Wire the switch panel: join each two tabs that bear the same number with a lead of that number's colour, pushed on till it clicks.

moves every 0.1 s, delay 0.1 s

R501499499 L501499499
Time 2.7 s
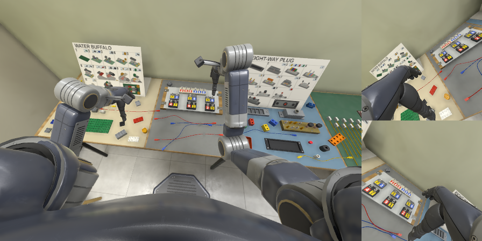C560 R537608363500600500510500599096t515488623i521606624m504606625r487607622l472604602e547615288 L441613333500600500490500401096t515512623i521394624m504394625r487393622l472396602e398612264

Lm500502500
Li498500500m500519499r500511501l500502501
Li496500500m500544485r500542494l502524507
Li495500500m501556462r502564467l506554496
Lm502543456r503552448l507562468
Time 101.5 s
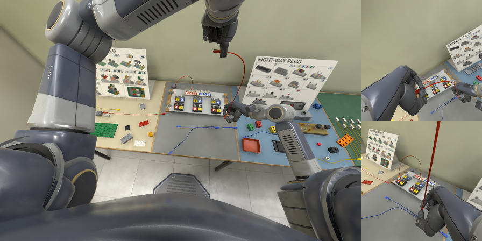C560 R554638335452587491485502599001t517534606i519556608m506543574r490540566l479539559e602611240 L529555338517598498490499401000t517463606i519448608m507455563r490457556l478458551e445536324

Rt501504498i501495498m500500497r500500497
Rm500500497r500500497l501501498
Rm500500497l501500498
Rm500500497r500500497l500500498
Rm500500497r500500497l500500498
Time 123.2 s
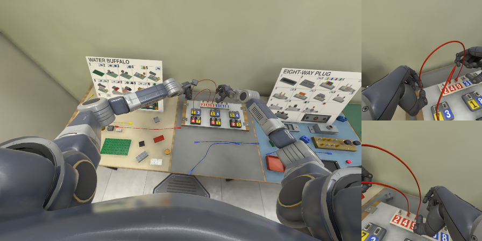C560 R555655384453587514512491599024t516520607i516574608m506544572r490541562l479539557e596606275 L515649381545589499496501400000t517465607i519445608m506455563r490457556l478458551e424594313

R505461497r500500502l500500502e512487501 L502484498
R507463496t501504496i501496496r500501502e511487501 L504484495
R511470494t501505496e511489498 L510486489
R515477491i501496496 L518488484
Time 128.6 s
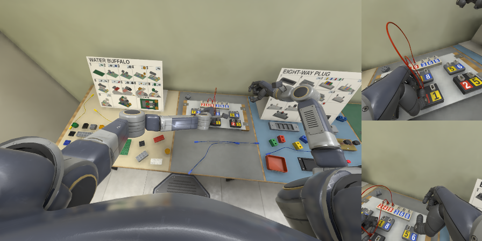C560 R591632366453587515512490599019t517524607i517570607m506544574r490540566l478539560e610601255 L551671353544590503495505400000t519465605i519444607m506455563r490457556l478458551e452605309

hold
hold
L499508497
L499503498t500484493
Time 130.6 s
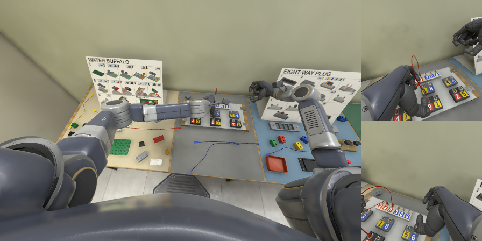C560 R591631365453587514512490599019t517524607i517570607m506544574r490540566l478539560e610601254 L546642350550587500493504400030t515483607i516421608m506456574r490460566l479461563e440598314

L500461492l500499495e499483510
L500461490i501503499l501499495
L497478496l500500499
L498488500
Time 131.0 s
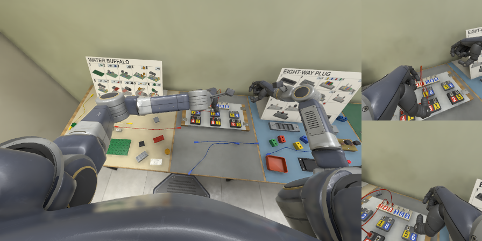C560 R591631365453587515512490599019t517524607i517570607m506544574r490540566l478539560e610601254 L545627349550586500492504400029t516484607i516422608m506456574r490460566l479460560e438592318

L498495502
hold
hold
hold
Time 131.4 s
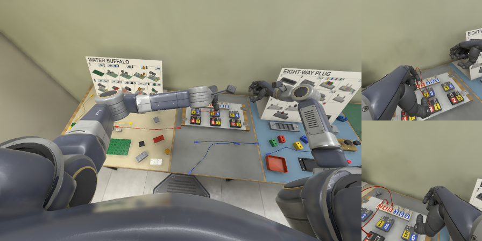C560 R591632365453587514512490599019t517524607i517570607m506544574r490540566l478539560e610600254 L545625349550587499492504400029t516484607i516423608m506456574r490460566l478461560e438591318

hold
hold
hold
L498501500
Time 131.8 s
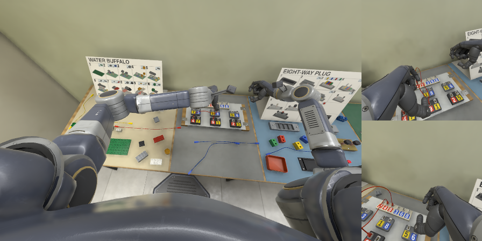C560 R591631365453587514512490599019t517524607i517570607m506544574r490540566l478539560e610601254 L545625349550587499492504400029t516484607i516423608m506456574r490460566l478461560e438591319

L498500499
hold
hold
hold
R499498498t500501499 L494499503500500501500t501492499i501508500
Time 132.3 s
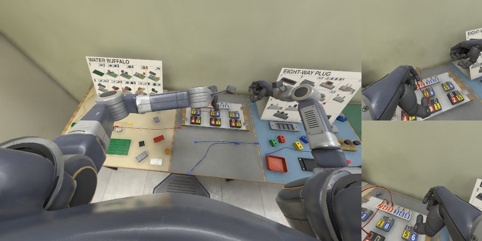C560 R591631365453587514512490599019t517524607i517570607m506544574r490540566l478539560e610601254 L545625349550587499492504400029t516484607i516423608m506456574r490460566l478461560e438591318

R498497497t500504499i500497500m500500499r500500499l501500499 L487499507500501503500t501488499i501512500
R498496496499500500500t500501499i500499500m500499500r499500500l501500500 L478499512500501506500t501488499i501512500e488489503
R497496494498500501500t501503499i501497499m500500499r500500499l500500499 L470499516501501509500i500505500e485485504
R497495493498499501500t501501501i500498501m500500501r500500501l500500501 L462499521501501512500t500496500i500503500e482483504
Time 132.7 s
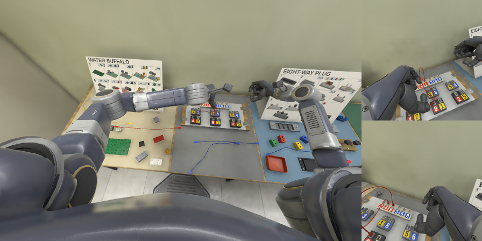C560 R590631364452587514512491599015t517526606i517569607m506543574r490540566l479539559e610600254 L539626352545589499491503400014t517474606i517433608m506456574r490460566l478461560e435589319

R497495492497499500500t500501500i500498500m500501500r501500500l500499500 L458499524500501513500t500500501i500501500e481483503
R497494492497500500500t500504499i500496499m500500497r500501498l500500498 L456499526500501514500t499504499i501506498m500500499r500500499l501500499e481482502
R497494491498500501500t500500499i500499500m499500500r499500500l501500500 L455499526500501514500t500502500i500501500m500500501r500500501l501500500e483481502
R498493491498499501500t500502499i500497499m500500499r500500499l500500499 L455499526501501514500t501498499i501503499m499500500r500499500e484482501
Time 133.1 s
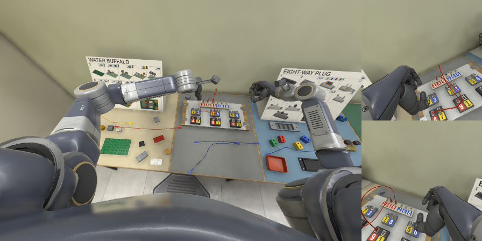C560 R590629361451587510512495599011t517528605i518565607m506544572r490541565l479539558e612599252 L519626364525597499489502401010t517472606i518438607m506457573r490460565l479461559e425579320

R498493492497499500500t500499501i500501501m500500502r500500502l500500501 L457499526501502513500t501491497i501506497m500500497r500499498l500500498e486484500
R497494493i500501501r500500501l500500501 L462499523500502512500t500499500i500501500m500500501r499500500l499500500e490486500
R497496494498500501500 L467499519500501510500t500500501i499497501m500500501r500500501l500500501e493489500
R498497495t500499501 L476499513501500508500l500500501
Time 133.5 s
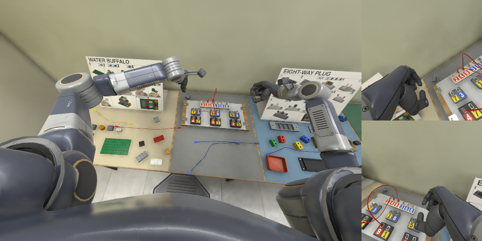C560 R589626358451587507511498599012t517528606i518566607m506543574r490540566l478539559e613598251 L503626375508600499486501401003t518467604i519441606m506457572r490459565l479461558e420574320

R499497496 L484499508501500505500
L492500503
hold
hold
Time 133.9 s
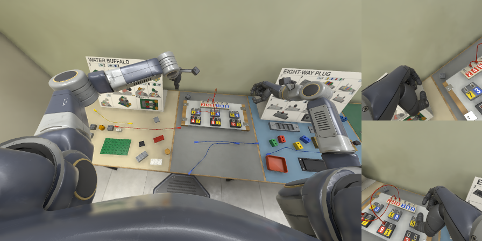C560 R589626357450586506511499599013t517528607i518566608m506543574r490540566l479539560e613598251 L495626379500600500486500401008t518469606i518436608m506457574r490459566l479461560e418572320

hold
B498498501
B493493504
B485485508
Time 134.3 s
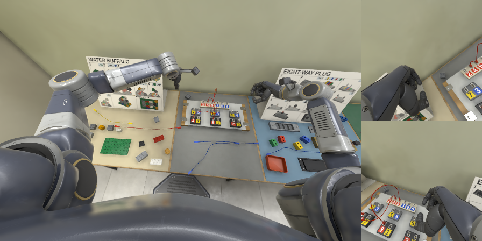C560 R589626357450587506511500599013t517528607i518566608m506543574r490540566l479539560e613597250 L495626379500600500486500401008t518469606i518436608m506457574r490459566l479461560e419572320

B477477512
B469470516
B464464519
B460459522
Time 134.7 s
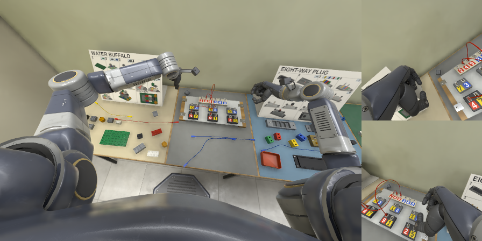C560 R589626356450587506511500599013t517528607i518566608m506543574r490540566l479539560e612598251 L495626378500600500486500401008t518469606i518436608m506457574r490459566l479461560e418572322

R500500500 B457455524
B454454525
B454454525
B455455524
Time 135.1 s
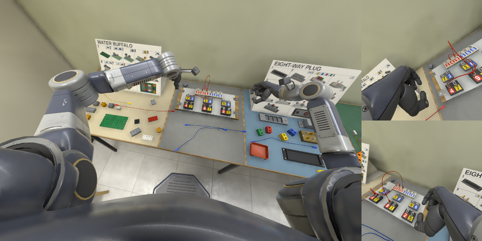C560 R589626357450586506511500599013t517528607i518566608m506543574r490540566l479539560e611598252 L495626379500600500486500401008t518469606i518436608m506457574r490459566l479461560e417572323

B458457523
B461460521
B466465519
B472472515
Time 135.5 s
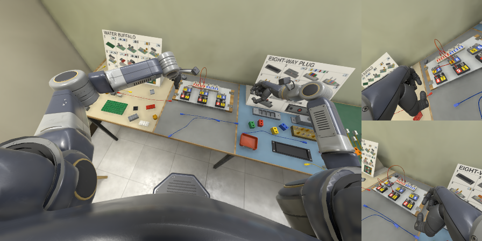C560 R589626357450586506511499599013t517528607i518566608m506543574r490540566l479539560e611598253 L495626380500600500486500401008t518469606i518436608m506457574r490459566l479461560e417572323

B479479511
B486487507
B494494504
hold
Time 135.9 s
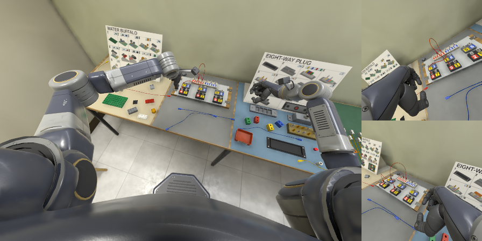C560 R588626358450586506511499599013t517528607i518566608m506543574r490540566l479539560e612597253 L494626380500600500486500401008t518469606i518436608m506457574r490459566l479461560e417572321

hold
hold
R501499497500500500500
hold
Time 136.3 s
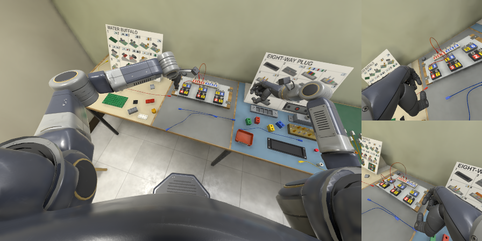C560 R589626357450587506511500599013t517528607i518566608m506543574r490540566l479539560e613597250 L495626379500600500486500401008t518469606i518436608m506457574r490459566l479461560e419572319

hold
hold
R498499500
hold
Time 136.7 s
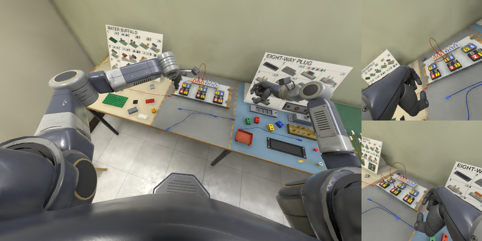C560 R589626357450586506511500599013t517528607i518566608m506543574r490540566l479539560e613597251 L495626379500600500486500401008t518469606i518436608m506457574r490459566l479461560e418572320

R499499499 L499500499
L499504498
L499511498
L499522499
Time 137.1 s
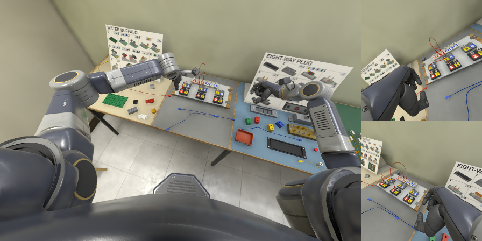C560 R589626357450587506511500599013t517528607i518566608m506543574r490540566l479539560e613597251 L495628379500600500486500401008t518469606i518436608m506457574r490459566l479461560e418573320

L499531499
L499540499e505518496
L499547499e507520496
L499549498e509522495
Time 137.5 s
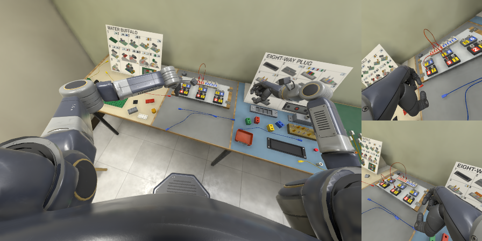C560 R589626357450587506511500599013t517528607i518566608m506543574r490540566l479539560e613597251 L495643379500600500486500401008t518469606i518436608m506457574r490459566l479461560e420579318

L499549498e510523494
L499543499
L499537499500500500500
L499527499
